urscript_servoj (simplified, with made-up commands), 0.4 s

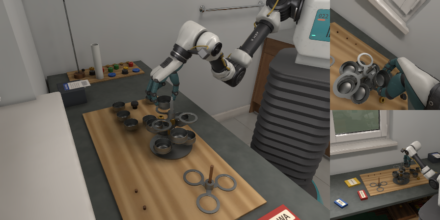R joints 41 17 94 -3 -98 25, 576 -383 949, 0 0 -100, 84 -54 0, 47, tips 15 15 124, 24 78 125, 6 77 125, -11 43 57, -22 41 51. Torso joints 304. Base. Camera 1136 -1 1320, -71 -48 -52, -56 83 0
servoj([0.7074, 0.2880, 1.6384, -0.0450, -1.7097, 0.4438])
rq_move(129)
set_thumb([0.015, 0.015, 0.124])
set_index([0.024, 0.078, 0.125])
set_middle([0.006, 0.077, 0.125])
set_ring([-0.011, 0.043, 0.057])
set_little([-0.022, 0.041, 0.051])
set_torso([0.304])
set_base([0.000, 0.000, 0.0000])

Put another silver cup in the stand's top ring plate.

servoj([0.6829, 0.2896, 1.6346, -0.0428, -1.6812, 0.4528])
rq_move(169)
set_thumb([0.016, 0.029, 0.122])
set_index([0.023, 0.069, 0.124])
set_middle([0.006, 0.072, 0.124])
set_ring([-0.011, 0.043, 0.056])
set_little([-0.021, 0.041, 0.051])
set_base([0.000, 0.000, -0.0002])
